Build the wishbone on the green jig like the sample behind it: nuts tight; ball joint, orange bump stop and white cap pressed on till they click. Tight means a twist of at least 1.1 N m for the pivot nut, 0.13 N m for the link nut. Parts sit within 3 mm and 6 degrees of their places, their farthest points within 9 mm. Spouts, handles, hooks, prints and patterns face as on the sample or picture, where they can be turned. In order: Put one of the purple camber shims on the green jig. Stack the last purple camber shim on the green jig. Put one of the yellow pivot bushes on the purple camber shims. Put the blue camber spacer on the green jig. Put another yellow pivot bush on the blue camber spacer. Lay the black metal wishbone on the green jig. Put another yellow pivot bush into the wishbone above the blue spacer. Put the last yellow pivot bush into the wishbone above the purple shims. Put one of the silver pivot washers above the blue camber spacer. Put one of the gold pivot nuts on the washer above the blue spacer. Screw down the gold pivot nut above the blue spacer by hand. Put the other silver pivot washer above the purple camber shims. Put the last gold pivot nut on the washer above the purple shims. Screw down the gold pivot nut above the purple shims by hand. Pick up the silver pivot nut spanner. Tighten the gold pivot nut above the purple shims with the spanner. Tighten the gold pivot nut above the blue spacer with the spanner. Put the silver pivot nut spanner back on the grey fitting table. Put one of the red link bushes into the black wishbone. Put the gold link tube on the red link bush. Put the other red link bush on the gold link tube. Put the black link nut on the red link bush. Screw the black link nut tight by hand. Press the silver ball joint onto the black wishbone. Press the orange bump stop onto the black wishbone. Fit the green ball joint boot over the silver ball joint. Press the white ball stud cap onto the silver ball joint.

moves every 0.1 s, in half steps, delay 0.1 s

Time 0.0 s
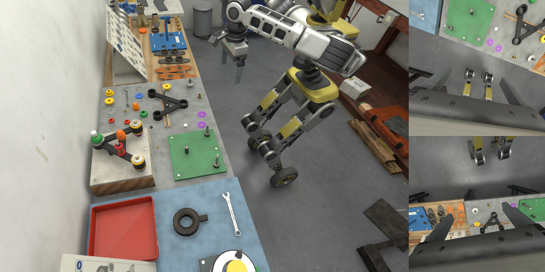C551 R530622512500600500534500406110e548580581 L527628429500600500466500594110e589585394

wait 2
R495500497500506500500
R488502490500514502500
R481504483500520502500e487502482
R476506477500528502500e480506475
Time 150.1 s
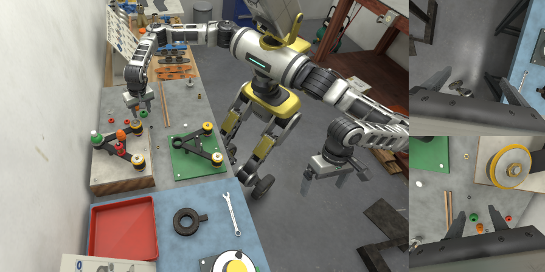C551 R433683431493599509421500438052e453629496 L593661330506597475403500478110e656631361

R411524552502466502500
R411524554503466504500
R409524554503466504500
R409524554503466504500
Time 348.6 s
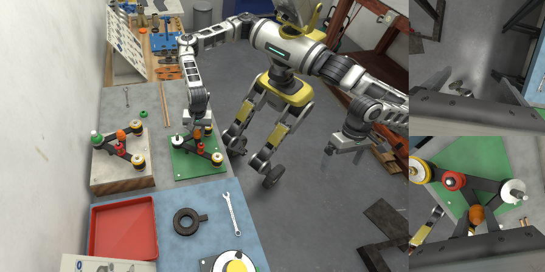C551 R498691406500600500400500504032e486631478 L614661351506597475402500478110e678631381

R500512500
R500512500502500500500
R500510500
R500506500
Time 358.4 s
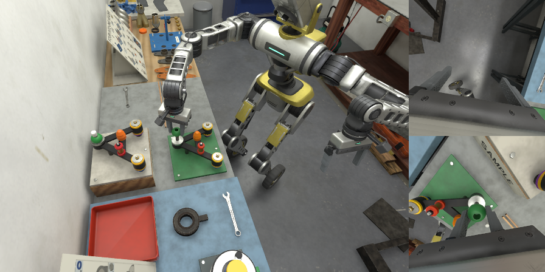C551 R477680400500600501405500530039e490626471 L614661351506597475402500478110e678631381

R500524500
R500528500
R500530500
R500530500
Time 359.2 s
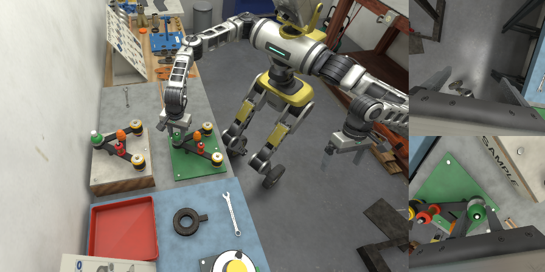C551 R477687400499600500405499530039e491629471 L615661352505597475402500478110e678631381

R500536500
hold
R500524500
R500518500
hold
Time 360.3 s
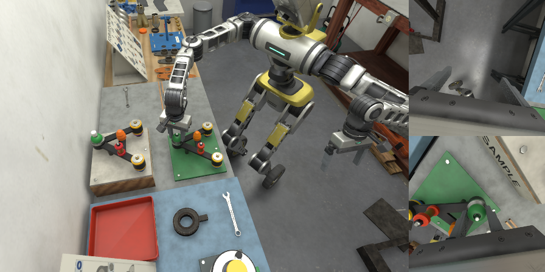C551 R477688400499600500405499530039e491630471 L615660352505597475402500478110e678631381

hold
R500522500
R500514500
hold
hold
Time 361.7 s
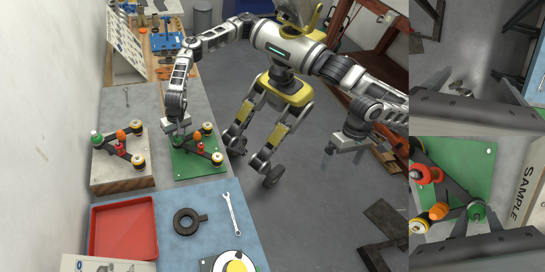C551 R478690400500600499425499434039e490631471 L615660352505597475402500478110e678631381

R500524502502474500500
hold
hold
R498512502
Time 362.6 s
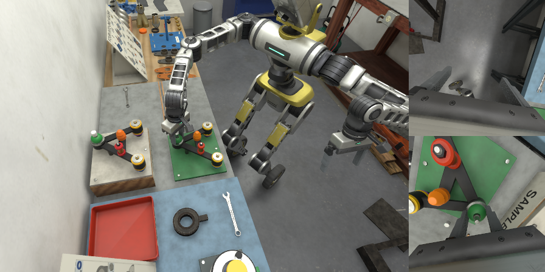C551 R478690400500600500440499420039e490631471 L614661351506597475402500478110e678631381

R498500502502498500512
hold
hold
R502500498500500498500
R502500498
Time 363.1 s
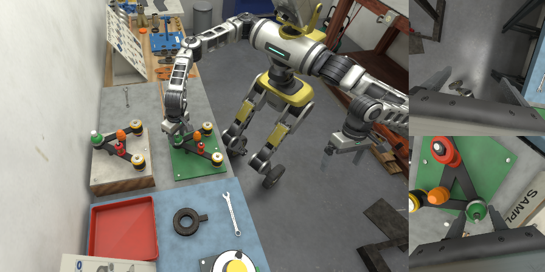C551 R477690401500600500441500420051e490631471 L614660351506597475402500478110e678631381

hold
hold
R500482500
R500464500
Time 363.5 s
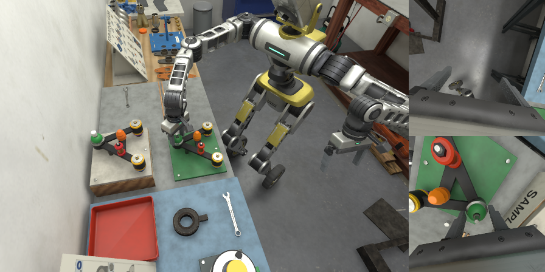C551 R477689400500600500441500420051e490630471 L614661351506597475402500478110e678631381

R500450500
R501446506500502500482
R505454534500510500500
R511472563500520500500
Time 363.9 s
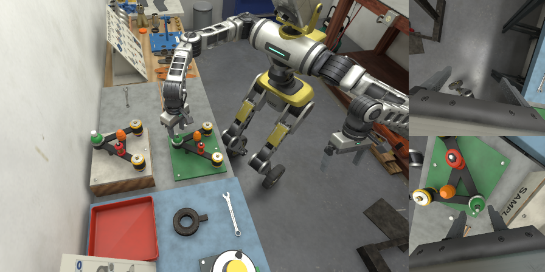C551 R478678403500600500438500422033e488625475 L615661351506597475402500478110e678631381

R513506577500526500500e455496581
R513534577500528500500
R515554573500528500500
R514560569502526498500
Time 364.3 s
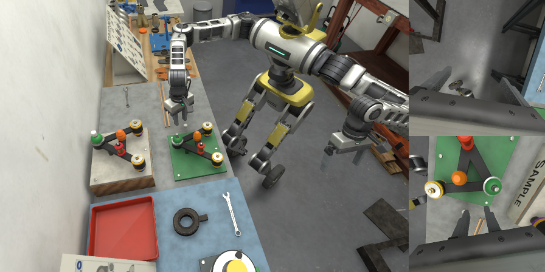C551 R481683420499600499423499436033e479626492 L614661351505597475402500478110e678631381

R512560565502524498500
R511560559500524500500
R509556545500522500500
R505544532500516500500
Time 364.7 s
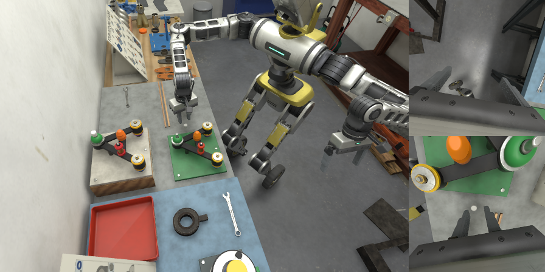C551 R483696432500600500413500451033e477632504 L614661351506597475402500478110e678631381

R502526516
R501508506502502500500
R500500500
hold
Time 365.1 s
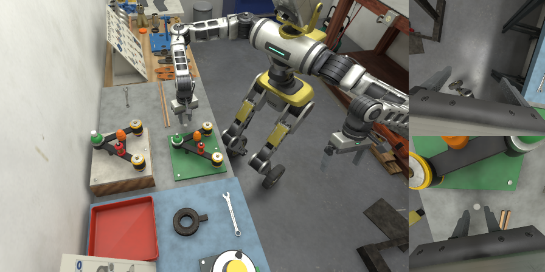C551 R484699434500600500411500454033e477633505 L614661351506597475402500478110e678631381

hold
hold
R500522498
R500544498
R500544500
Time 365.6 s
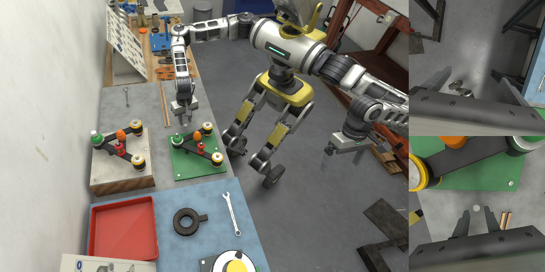C551 R484704434500600501411500454033e477636504 L614661351506597475402500478110e678631381

R500532502498500500500
R500516502
hold
hold
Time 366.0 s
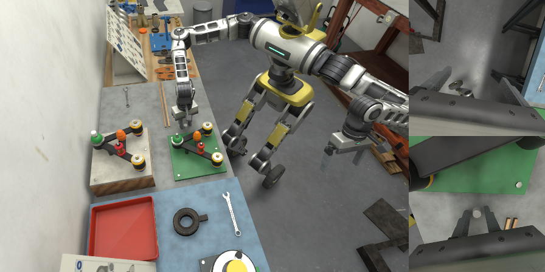C551 R484708434500600500411500454033e477638505 L614661351506597475402500478110e678631381

R500500500500500500467
hold
hold
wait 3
R500482498
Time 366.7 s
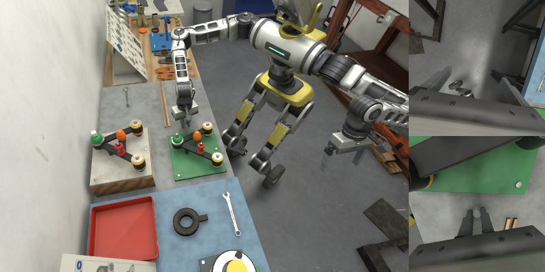C551 R484708434500600500411500454017e477638505 L614661351506597475402500478110e678631381

R499464496
R497444478
R492432457
R490428443
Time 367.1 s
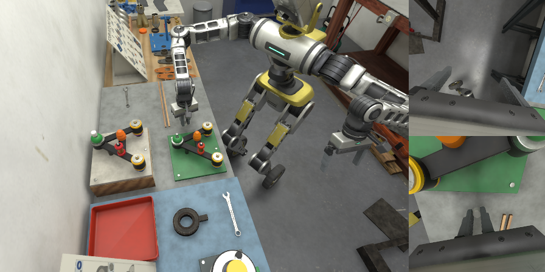C551 R483699431500600500411500454017e477633501 L614661351506597475402500478110e678631381

R489432437
R486436433
R487438429
R487442429
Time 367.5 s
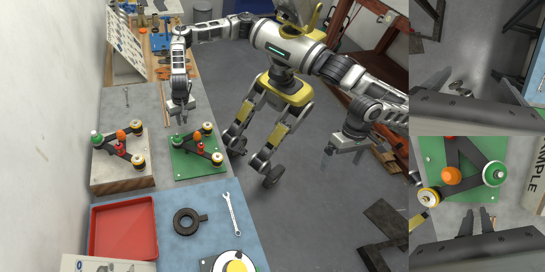C551 R480684417500600500411500454017e481627487 L614661351506597475402500478110e678631381

R487452429
R489476437
R491498451
R492504473
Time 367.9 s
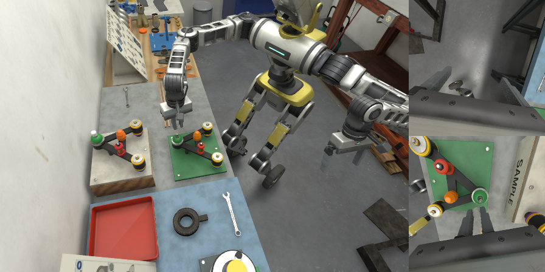C551 R478676403500600500411500454017e489624473 L614661351506597475402500478110e678631381

hold
hold
hold
R500510500
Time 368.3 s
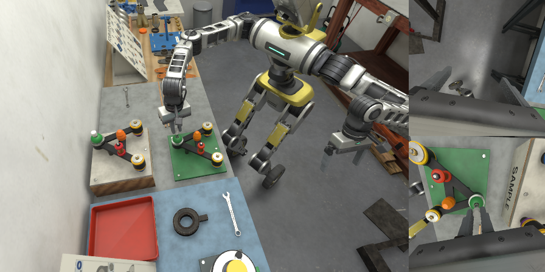C551 R477677400500600500411500454017e490624472 L614661351506597475402500478110e678631381

R502518500
R502520500
R500516498
R500512498
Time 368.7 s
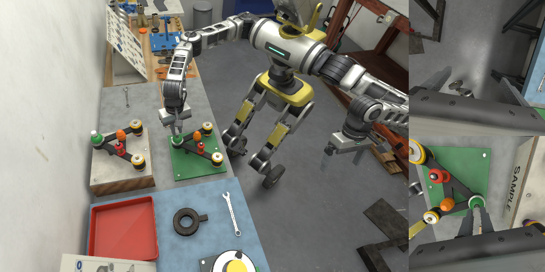C551 R478680400500600500411500454017e490626471 L614661351506597475402500478110e678631381

R500510500
R500512500
R500512500
R500508500
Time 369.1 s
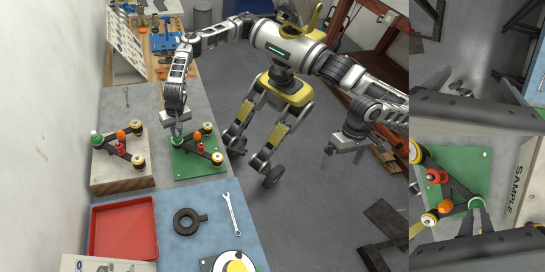C551 R477683400500600500411500454017e490627471 L614661351506597475402500478110e678631381

hold
hold
R500512500
R500518500
R500524500
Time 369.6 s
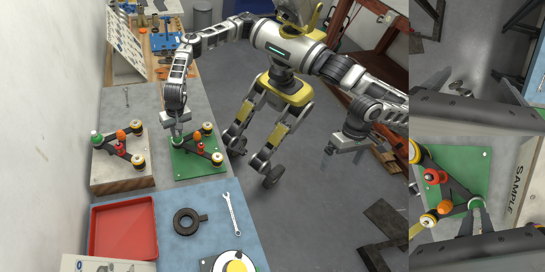C551 R477683400500600499411499454017e490627471 L615660351505597475402500478110e678631381

R500530500
R500532500
hold
hold
R500518500
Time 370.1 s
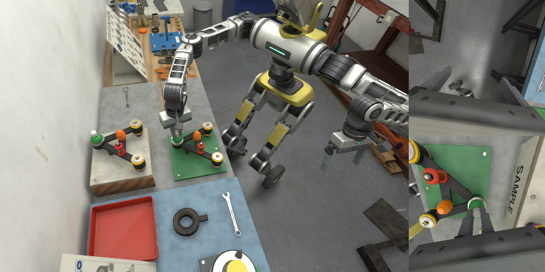C551 R477683400500600499411499454017e490627471 L615661352505597475402500478110e678631381

R500506500
R500500500
R500496500
hold
hold
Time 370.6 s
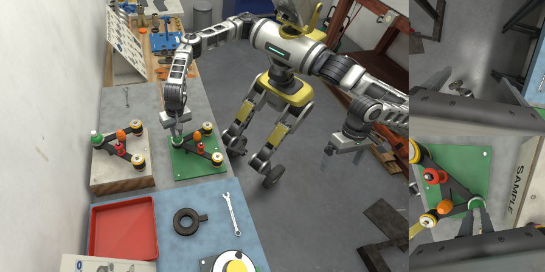C551 R477683400500600500411500454017e490627472 L614661351506597475402500478110e678631381

R500496500502500500511
hold
R500498500500500500500
hold
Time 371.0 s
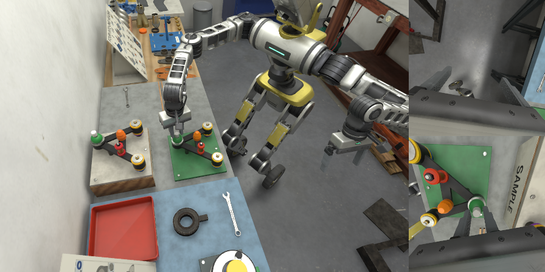C551 R477682400500600500411500454028e490627471 L614660351506597475402500478110e678631381

hold
hold
R500482500
R499464504500500500540
R492450525500500500540
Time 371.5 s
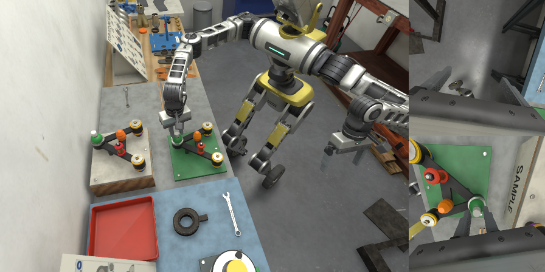C551 R477680400500600500411500454029e490625472 L614661351506597475402500478110e678631381

R486448553500500500540
R480450570500500500522
R477458578
R477466578
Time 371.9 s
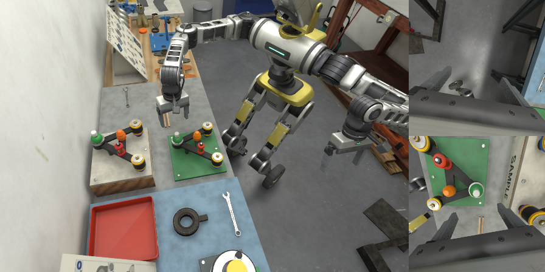C551 R474669412499600500411499454090e482620486 L614661351506597475402500478110e678631381

R479474578
R481488565
R485500549
R492504525
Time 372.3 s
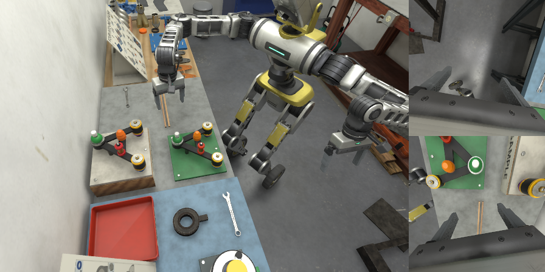C551 R470665428500600500411499454090e477619500 L614661351505597475402500478110e678631381

R497502508
hold
hold
hold
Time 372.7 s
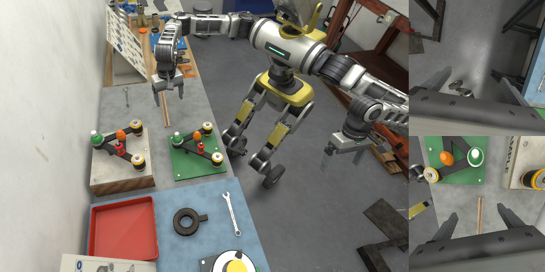C551 R469665430500600500411500454090e477619501 L614661351506597475402500478110e678631381

hold
hold
hold
hold
